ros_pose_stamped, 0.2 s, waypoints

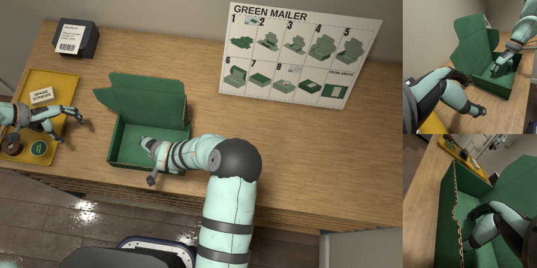R 471 -10 15, 1 1 -100, 63 78 1, 61, tips 13 2 105, 18 76 105, 4 76 105. L 468 202 142, -25 -43 -87, -86 52 -1, 60, tips 12 -3 105, 18 -76 105, 3 -76 105. Base. Camera 214 -200 950, 34 5 -94, 14 -99 0
right_pose: {position: {x: 0.4709, y: -0.0103, z: 0.0146}, orientation: {x: 0.335, y: 0.942, z: 0.006, w: 0.001}}
right_gripper: {position: 0.0611}
right_thumb: {thumb_x: 0.0128, thumb_y: 0.0021, thumb_z: 0.1046}
right_index: {index_x: 0.0178, index_y: 0.0760, index_z: 0.1055}
right_middle: {middle_x: 0.0036, middle_y: 0.0756, middle_z: 0.1052}
left_pose: {position: {x: 0.4678, y: 0.2022, z: 0.1420}, orientation: {x: 0.474, y: -0.841, z: 0.130, w: 0.224}}
left_gripper: {position: 0.0597}
left_thumb: {thumb_x: 0.0123, thumb_y: -0.0034, thumb_z: 0.1049}
left_index: {index_x: 0.0178, index_y: -0.0757, index_z: 0.1052}
left_middle: {middle_x: 0.0032, middle_y: -0.0756, middle_z: 0.1054}
base: {forward: 0.0000, left: 0.0000, turn_left: 0.000}

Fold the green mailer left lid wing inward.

right_pose: {position: {x: 0.4707, y: -0.0122, z: 0.0057}, orientation: {x: 0.336, y: 0.942, z: 0.006, w: -0.002}}
right_gripper: {position: 0.0448}
right_thumb: {thumb_x: 0.0128, thumb_y: 0.0151, thumb_z: 0.1045}
right_index: {index_x: 0.0178, index_y: 0.0693, index_z: 0.1060}
right_middle: {middle_x: 0.0036, middle_y: 0.0711, middle_z: 0.1052}
left_pose: {position: {x: 0.4753, y: 0.2034, z: 0.1419}, orientation: {x: 0.482, y: -0.834, z: 0.138, w: 0.232}}
left_gripper: {position: 0.0599}
left_thumb: {thumb_x: 0.0124, thumb_y: -0.0031, thumb_z: 0.1049}
left_index: {index_x: 0.0178, index_y: -0.0759, index_z: 0.1052}
